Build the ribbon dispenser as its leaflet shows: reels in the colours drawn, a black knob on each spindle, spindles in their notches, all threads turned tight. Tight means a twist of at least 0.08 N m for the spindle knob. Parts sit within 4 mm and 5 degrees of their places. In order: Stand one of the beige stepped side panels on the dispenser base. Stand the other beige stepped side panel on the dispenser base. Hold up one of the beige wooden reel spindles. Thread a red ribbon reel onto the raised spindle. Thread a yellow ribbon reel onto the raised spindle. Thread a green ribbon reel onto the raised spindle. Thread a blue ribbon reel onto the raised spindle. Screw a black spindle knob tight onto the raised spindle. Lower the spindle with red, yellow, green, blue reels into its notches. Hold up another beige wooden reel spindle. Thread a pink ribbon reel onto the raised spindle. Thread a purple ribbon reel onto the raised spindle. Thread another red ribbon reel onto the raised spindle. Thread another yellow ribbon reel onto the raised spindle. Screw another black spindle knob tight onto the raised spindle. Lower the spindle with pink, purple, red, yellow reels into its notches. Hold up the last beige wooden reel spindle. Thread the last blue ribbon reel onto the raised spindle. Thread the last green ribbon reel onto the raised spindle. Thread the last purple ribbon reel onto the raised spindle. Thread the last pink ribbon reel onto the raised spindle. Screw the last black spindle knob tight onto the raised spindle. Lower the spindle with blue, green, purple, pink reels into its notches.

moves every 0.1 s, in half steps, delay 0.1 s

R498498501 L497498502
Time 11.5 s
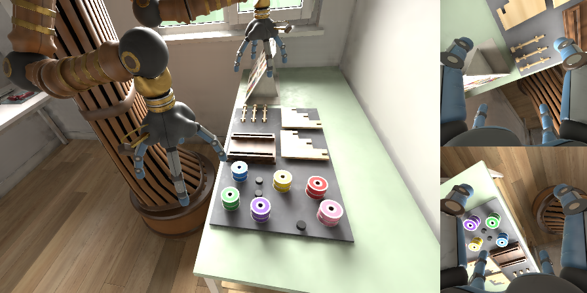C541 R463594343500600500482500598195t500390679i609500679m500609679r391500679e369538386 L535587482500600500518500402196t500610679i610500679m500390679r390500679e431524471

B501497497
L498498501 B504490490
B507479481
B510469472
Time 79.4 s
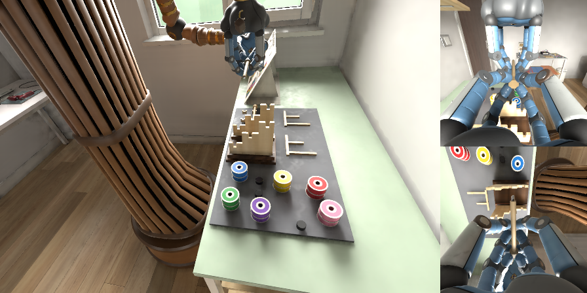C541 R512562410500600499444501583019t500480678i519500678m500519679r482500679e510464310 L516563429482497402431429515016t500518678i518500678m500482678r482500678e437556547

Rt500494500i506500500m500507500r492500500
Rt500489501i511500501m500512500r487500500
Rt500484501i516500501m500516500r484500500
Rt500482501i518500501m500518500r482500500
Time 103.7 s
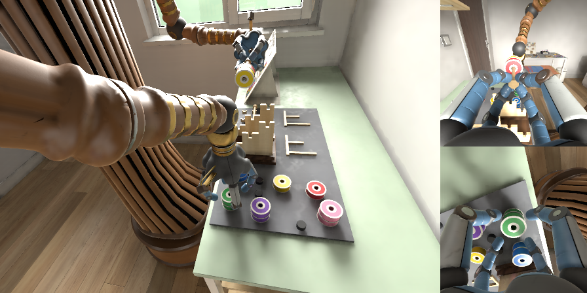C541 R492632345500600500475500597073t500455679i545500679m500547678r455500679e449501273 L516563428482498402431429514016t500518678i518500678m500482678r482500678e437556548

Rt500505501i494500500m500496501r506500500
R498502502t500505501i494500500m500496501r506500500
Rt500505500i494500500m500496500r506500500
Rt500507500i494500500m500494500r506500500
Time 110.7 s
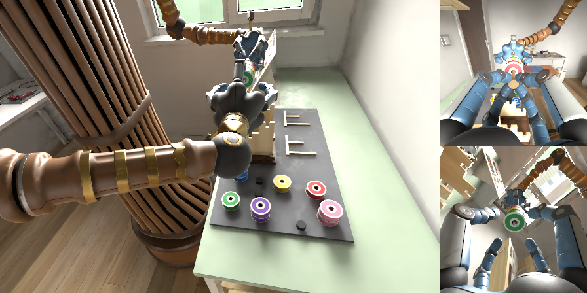C541 R507566381516509598500400509084t500448679i552500679m500552679r448500679e401526284 L515563428482498402431429514016t500518678i518500678m500482678r482500678e437555548

R492538489457488496500e543432446
R494538497455488496500e554428447
R494538497455488496500e560422450
R492538497455488496500e571416454
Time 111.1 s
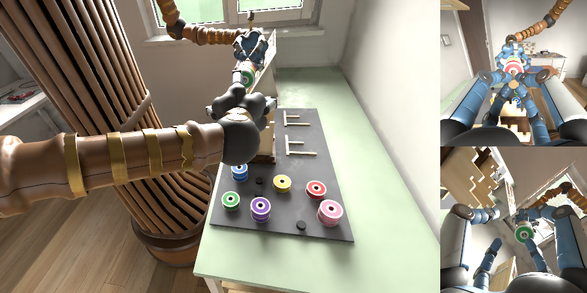C541 R505577379508540592495409540084t500448679i552500679m500552679r448500679e412511273 L516563428482498402431429514016t500518678i518500678m500482678r482500678e437556548

R492538497455490496500
R494538497453490498500
R494538499453490498500
R494538499455488496500
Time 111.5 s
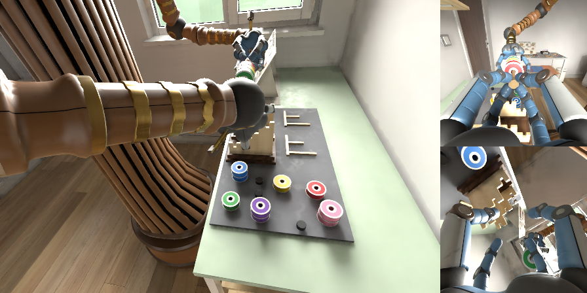C541 R504587377502568573488427568084t500448679i552500679m500552679r448500679e431491266 L515563428482498402431429514016t500518678i518500678m500482678r482500678e437555548

R492538499455488496500
R492538499455488496500
R492538499455488496500
R492540499455490496500 Lt501486492r521498488
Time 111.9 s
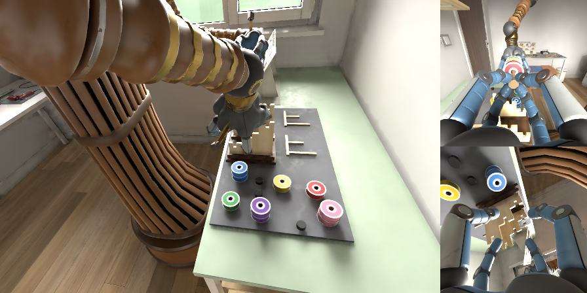C541 R502597375499588547479453586084t500448679i552500679m500552679r448500679e457476269 L516563428482498402431429514016t500518678i518500678m500482678r482500678e437555548

R492542499453490496500
R494544499453490496500
R494552499455490496500
R494564499455490496500
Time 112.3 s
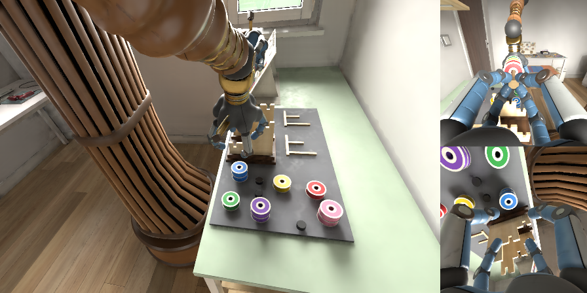C541 R501607374499599516471484594084t500448679i552500679m500552679r448500679e475482279 L515563428482498402431429514016t500518678i518500678m500482678r482500678e437555548

R494570499465492496500
R494568501482496498500
R494550499
R496522499
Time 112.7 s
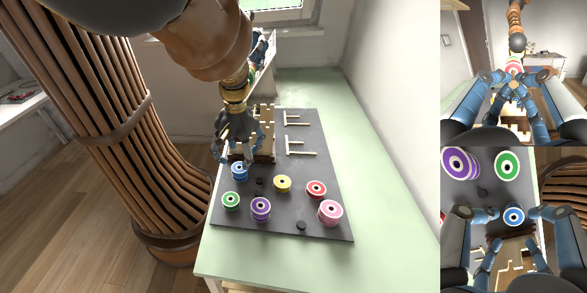C541 R501621373500600500467500594084t500448679i552500679m500552679r448500679e483493288 L516563429482498402431429514016t500518678i518500678m500482678r482500678e437555548

hold
R496500501
hold
hold
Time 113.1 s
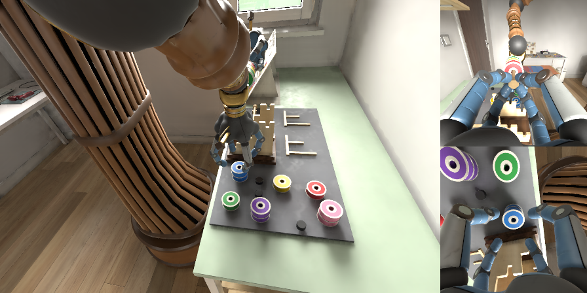C541 R501622373500600500467500594084t500448679i552500679m500552679r448500679e483494289 L515563429482498402431429514016t500518678i518500678m500482678r482500678e437555548

R498520500t500503500i498500500m500497500r503500500
R498542500t500505500i495500500m500495500r505500500
R498546500t500505500r505500500
R498538500t500505500i495500500m500495500r505500500
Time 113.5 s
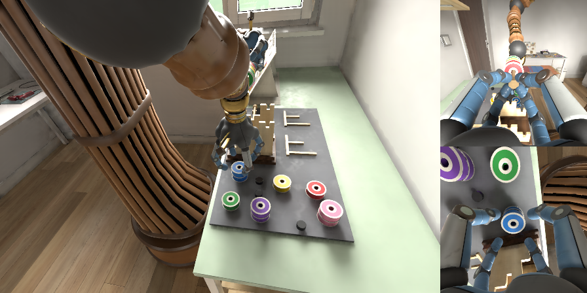C541 R501629373500600500467500594076t500453679i548500679m500548679r452500679e482498290 L516563429482498402431429514016t500518678i518500678m500482678r482500678e437555548

R498530500t500505500i495500500m500495500r505500500
R498522498t500505500m500495500r505500500
R498510500t500505500i495500500m500495500r505500500
R498502500t500505500i495500500m500495500r505500500
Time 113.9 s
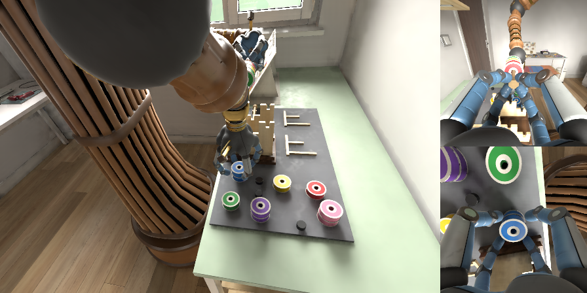C541 R501634373500600500467500594064t500459679i543500679m500543679r458500679e482502292 L516563429482498402431429514016t500518678i518500678m500482678r482500678e437555548

Rt500505500m500495500r505500500
Rt500505500i495500500m500495500r505500500
Rt500505500i495500500m500495500r505500500
Rt500505500m500495500r505500500
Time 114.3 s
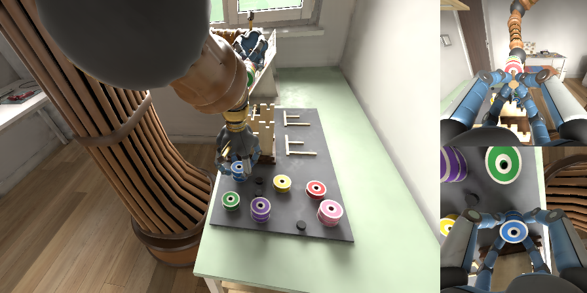C541 R501634373500600500467500594054t500464679i538500679m500538679r463500679e482502292 L516563429482498402431429514016t500518678i518500678m500482678r482500678e437555548

Rt500500499i495500500m500500499r501500500
R498496500t500505498i494500498m500493497r507500497
R498474500t500510496i488500495m500486494r514500494e512478498
R500446500t500514494i483500492m500480492r519500491e511460489
R500424500506500501500
